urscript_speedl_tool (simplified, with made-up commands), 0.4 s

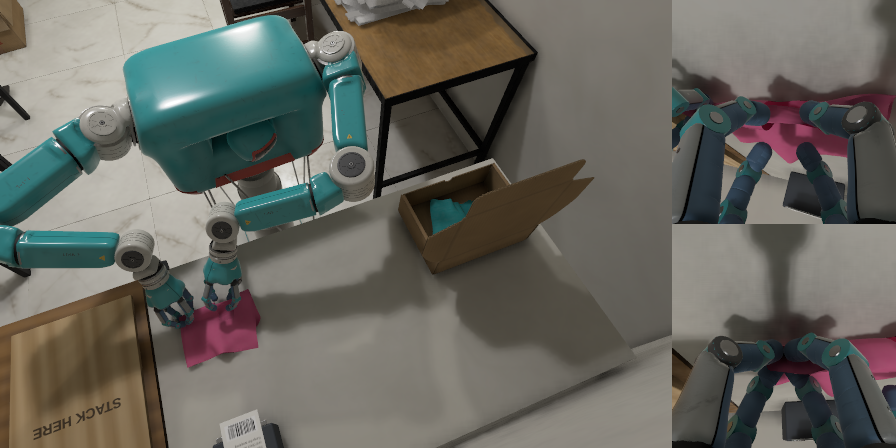R -385 923 259, 25 86 -44, 88 -39 -27, 6, tips 0 -10 121, 10 0 121, 0 9 121, -9 0 121. L -299 908 298, -18 82 -54, 53 54 66, 33, tips 0 24 123, 23 0 123, 0 -22 123, -23 0 123. Base. Camera 944, -3 88 48, 100 3 0

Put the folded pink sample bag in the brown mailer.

right: speedl(in_tool([0.000, 0.000, 0.000, 0.00, 0.00, 0.00]), a=5)
right: rq_move(255)
right: set_thumb([0.000, 0.000, 0.000])
right: set_index([0.000, 0.000, 0.000])
right: set_middle([0.000, 0.000, 0.000])
right: set_ring([0.000, 0.000, 0.000])
left: speedl(in_tool([0.005, -0.003, -0.010, 0.00, 0.00, 0.00]), a=5)
left: rq_move(167)
left: set_thumb([0.000, 0.000, 0.000])
left: set_index([0.000, 0.000, 0.000])
left: set_middle([0.000, 0.000, 0.000])
left: set_ring([0.000, 0.000, 0.000])
set_base([0.000, 0.000, 0.000])
